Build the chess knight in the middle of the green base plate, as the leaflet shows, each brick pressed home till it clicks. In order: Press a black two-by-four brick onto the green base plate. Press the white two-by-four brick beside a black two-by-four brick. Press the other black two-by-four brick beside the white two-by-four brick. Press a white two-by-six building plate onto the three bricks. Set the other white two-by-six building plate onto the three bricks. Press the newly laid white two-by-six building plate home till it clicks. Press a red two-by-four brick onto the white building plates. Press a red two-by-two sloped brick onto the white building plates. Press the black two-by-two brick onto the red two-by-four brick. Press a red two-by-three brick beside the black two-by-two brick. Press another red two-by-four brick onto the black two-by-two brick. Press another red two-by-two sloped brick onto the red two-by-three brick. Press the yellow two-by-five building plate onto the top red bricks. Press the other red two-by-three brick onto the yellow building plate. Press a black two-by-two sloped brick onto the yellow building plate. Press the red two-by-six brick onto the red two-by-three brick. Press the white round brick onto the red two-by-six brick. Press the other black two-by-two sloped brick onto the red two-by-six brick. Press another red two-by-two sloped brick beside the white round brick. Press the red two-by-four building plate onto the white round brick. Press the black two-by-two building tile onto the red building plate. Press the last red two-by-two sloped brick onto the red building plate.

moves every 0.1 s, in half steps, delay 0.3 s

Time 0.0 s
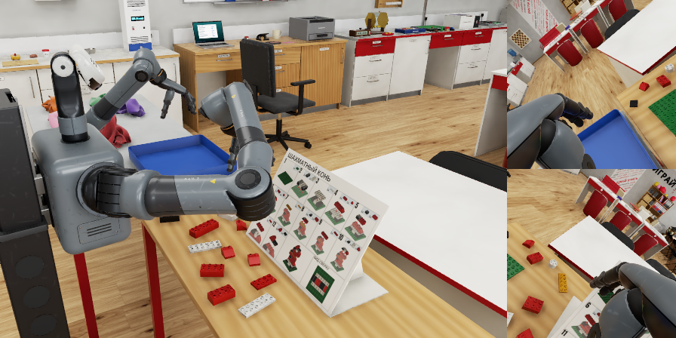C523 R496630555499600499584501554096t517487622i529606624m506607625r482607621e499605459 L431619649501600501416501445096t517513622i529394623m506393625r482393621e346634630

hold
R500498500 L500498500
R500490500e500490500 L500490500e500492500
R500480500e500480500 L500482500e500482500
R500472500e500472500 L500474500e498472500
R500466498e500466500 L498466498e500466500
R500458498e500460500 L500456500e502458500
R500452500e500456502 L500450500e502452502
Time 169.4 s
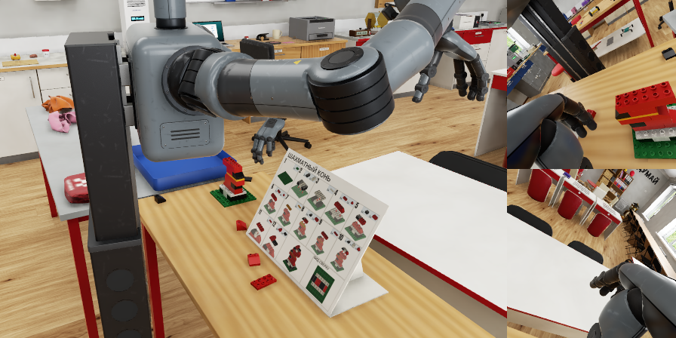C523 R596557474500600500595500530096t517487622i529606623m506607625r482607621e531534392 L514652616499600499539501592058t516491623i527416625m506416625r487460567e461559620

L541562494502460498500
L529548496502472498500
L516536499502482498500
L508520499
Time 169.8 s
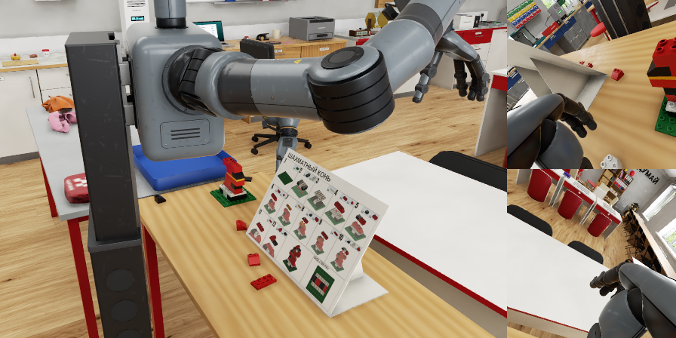C523 R596557474500600500595500530096t517487622i529606623m506607625r482607621e531534392 L528668616499600499499501600058t516491623i527416625m506416625r487460567e468572615

L500508500502498498500
hold
L498500500
L498502498t501496500i500503500m500503500
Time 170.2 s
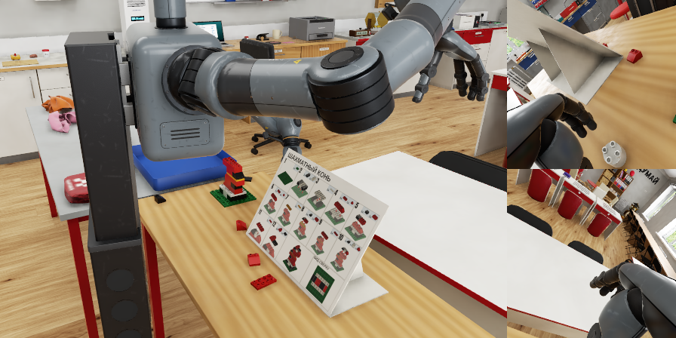C523 R596557474500600500595500530096t517487622i529606623m506607625r482607621e531534392 L531674615499600499488500599058t516491623i527416625m506416625r487460567e469576613

L494508499t501494500i500505500m500505500
L488518500m500505500
L486528500t500495500i500505500m500505500
L488534500t500496500i500505500m500505500
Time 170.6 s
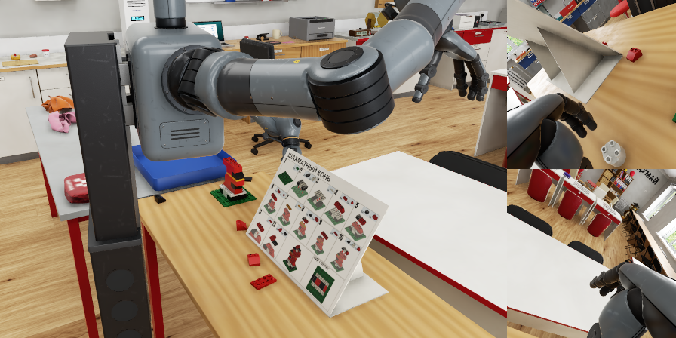C523 R596557474500600500595500530096t517487622i529606623m506607625r482607621e531534392 L531675615500600500488500599055t517489623i527418625m506417625r487460567e468576613

L492528499t500496500i500505500m500505500
L496520499500498500500t500497500i499505500m500505500
Lt500497500i499506500m500505500
Lt500497500i499505500m500505500
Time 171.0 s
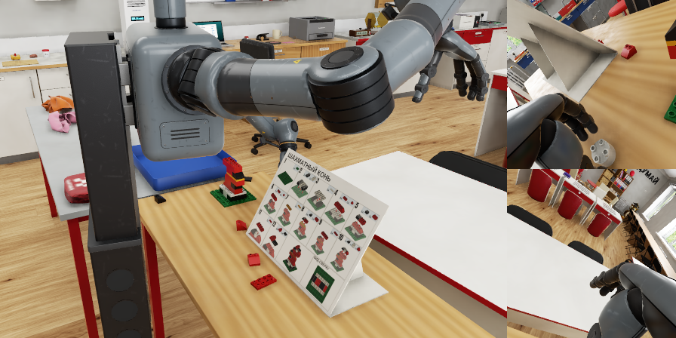C523 R596557474500600500595500530096t517487622i529606623m506607625r482607621e531534392 L528681615500600500488500599043t517483623i526424625m506424625r487460567e469580611

Lt500497500i499506500m500505500
Lt500497500i499506500m500505500
Lt500496500i499506500m500505500
Li499506500m500505500
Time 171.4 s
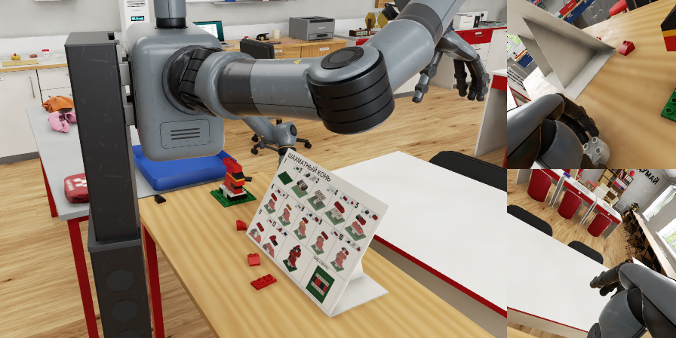C523 R596557474500600500595500530096t517487622i529606623m506607625r482607621e531534392 L528682615500600500487500599033t517479623i526431625m506430625r487460567e469581610

Lt499500500i500502499m500501499
Lt501488498i500506498m500505498r500500499
L498490500t502476494i499511496m500510496r500500497
L498476500t504468489i499515495m500514494
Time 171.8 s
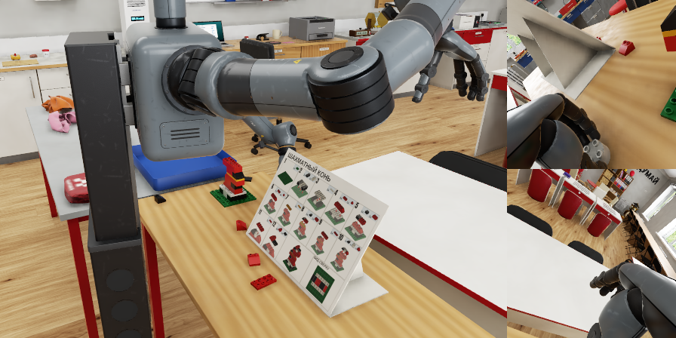C523 R596557474500600500595500530096t517487622i529606623m506607625r482607621e531534392 L528682615500600500487500599026t517478624i525436625m506435625r487460567e469581610

L493462505500498500500r500500497
L483452507500494500500t503469489i499518494m500516493r500500497
L468440513498488500500t503470490r500500497
L452428519498484500500r500500497
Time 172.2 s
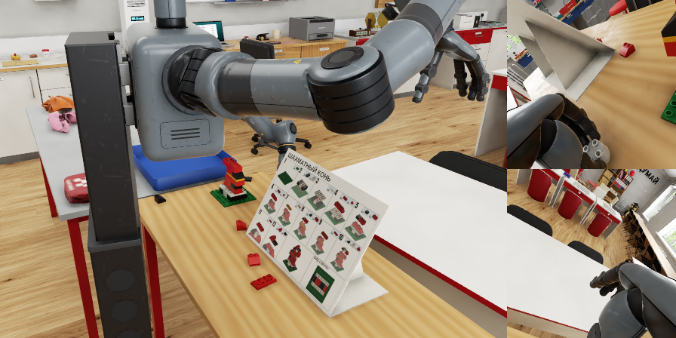C523 R596557474500600500595500530096t517487622i529606623m506607625r482607621e531534392 L528680615500600500487500599023t517476623i525436625m506435624r487460564e468579612

L438418521498480500500
L430410519500478500500t504469489m500515494r500499497
L423410514500478500500
L416414509498480500500
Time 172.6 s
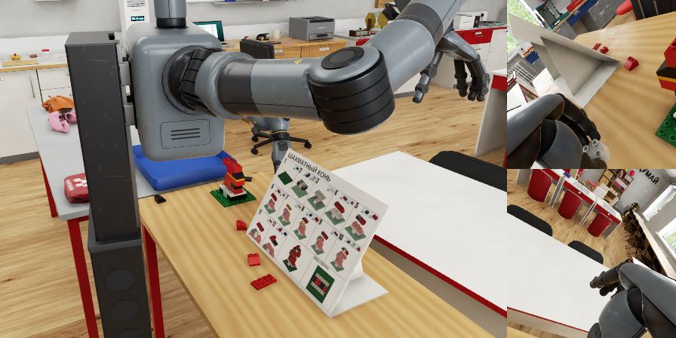C523 R596557474500600500595500530096t517487622i529606623m506607625r482607621e531534392 L520665618500600500477500597023t516476623i525437625m506436624r487460560e451562621

L409428502498482502500r500499499
L405444499498482502500
L411470500498484500500
L423494502498488500500
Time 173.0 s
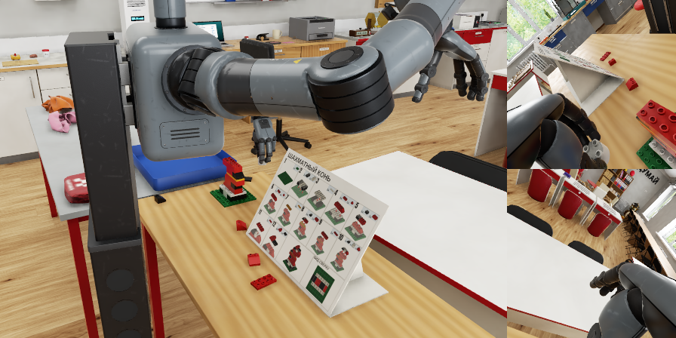C523 R596557474500600500595500530096t517487622i529606623m506607625r482607621e531534392 L502646621500600501462499593023t517475623i525437625m506436625r487459558e434540621

L443514503498492500500
L465524503500494500500
L484526501
L496520499500500502500
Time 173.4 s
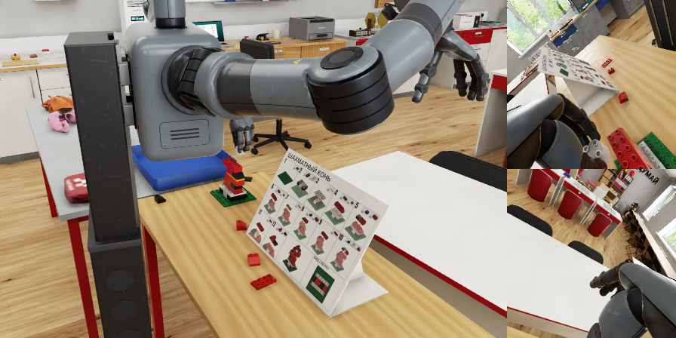C523 R595557474500600500595500530096t517487622i529606623m506607625r482607621e531534392 L484641621500600500453500588023t517475623i525437625m506436625r487458557e428527617

hold
L500502500
hold
hold
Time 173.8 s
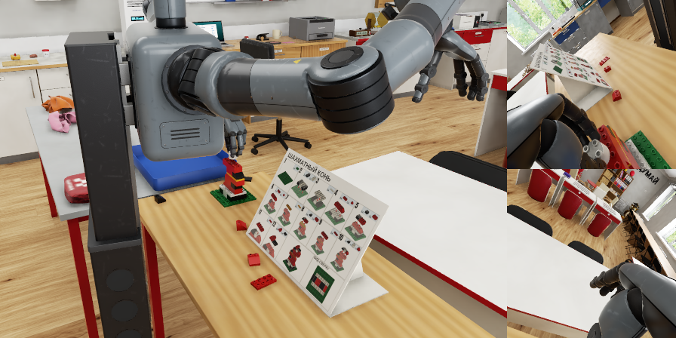C523 R596557474500600500595500530096t517487622i529606623m506607625r482607621e531534392 L481646621500600500451500587023t517475623i525437625m506436625r487458557e428529618

L497500493500496500500
L496500487502492500500
L498502489
L499504496
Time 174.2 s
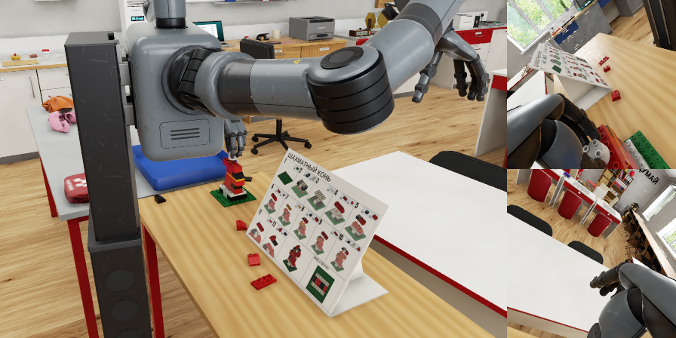C523 R596557474500600500595500530096t517487622i529606623m506607625r482607621e531534392 L481646620500600500450500587023t517475623i525437625m506436625r487458557e428529618

L500508498
L500508500
L500508500
L500510500
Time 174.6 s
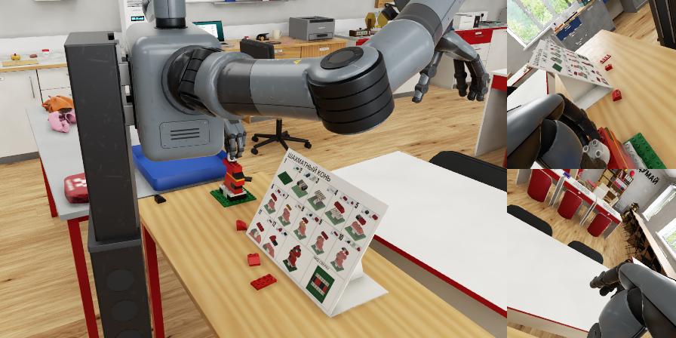C523 R596557474500600500595500530096t517487622i529606623m506607625r482607621e531534392 L481647619499600501448499585023t517475623i525437625m506436625r487458557e427529617

L500512500
L498514502
L498516502
L500516502
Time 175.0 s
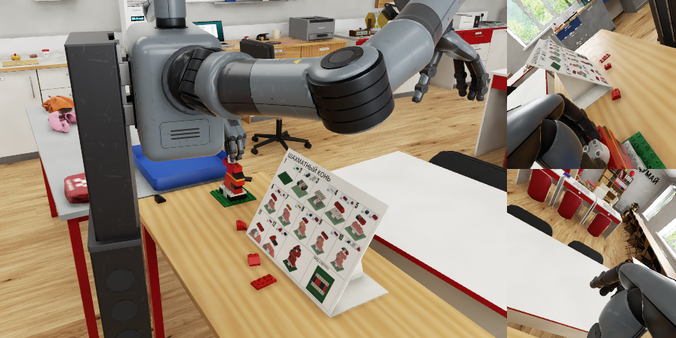C523 R596557474500600500595500530096t517487622i529606623m506607625r482607621e531534392 L481648619500600501448499585023t517475623i525437625m506436625r487458557e428530618

L498514502
hold
hold
hold
L500508502t502484496i499509497m500508497
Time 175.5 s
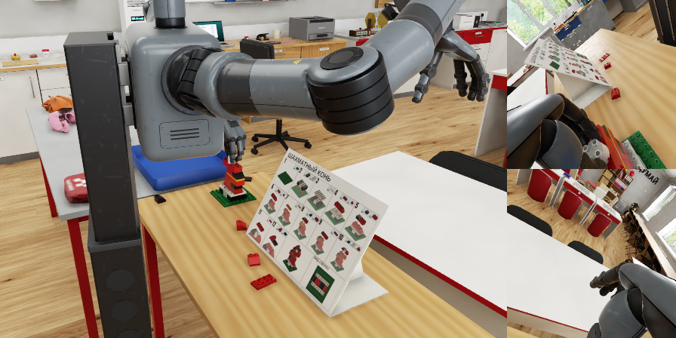C523 R595557474500600500595500530096t517487622i529606623m506607625r482607621e531534392 L481649619500600501448499585023t517476623i525437625m506436624r487458557e428531618

L500502500t499500500i500501500m500501500
L500500500t500501500i500499500m500499500
L500498502t500501500i500498500m500498500
L500488502t500501500i500498500m500498500
L498474500t500502500i500498500m500498500
L494462497t500507500i501490500m500492500r500501503
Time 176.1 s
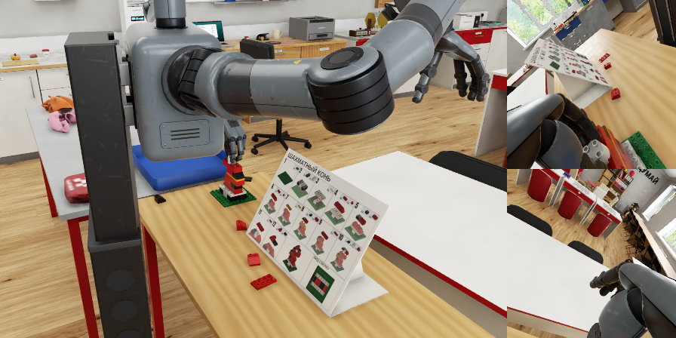C523 R596557474500600500595500530096t517487622i529606623m506607625r482607621e531534392 L481649619500600501448499585026t516478624i525436625m506435625r487458557e428530618

L488460496t500511500i501485500m500487500r500501505
L464470494t500512500i501485500m500485500r500502506
L439484490498498500500t500507500r500501506
L413500486
